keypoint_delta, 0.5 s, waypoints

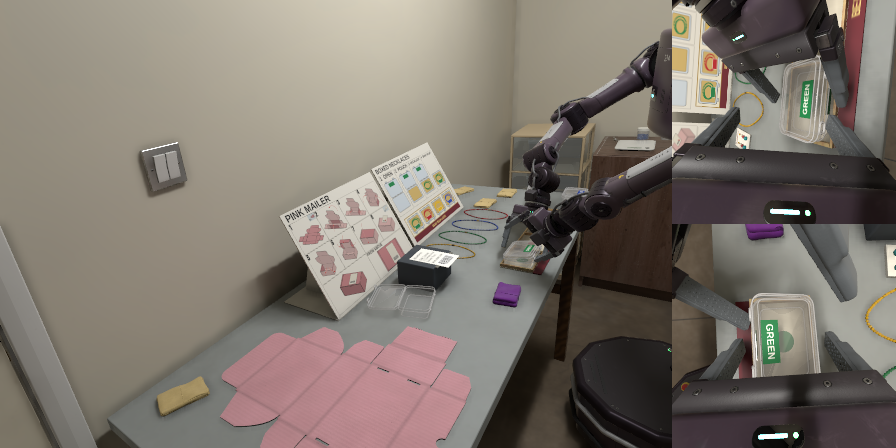R 489 567 1104, -38 86 -35, -79 -10 61, 102. L 473 527 1068, -28 63 72, 55 72 -42, 110. Base. Camera 605, -4 36 93, 99 11 0

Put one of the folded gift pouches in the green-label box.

R528459526503501502501500500 L495479502501499500500500501 B500500500
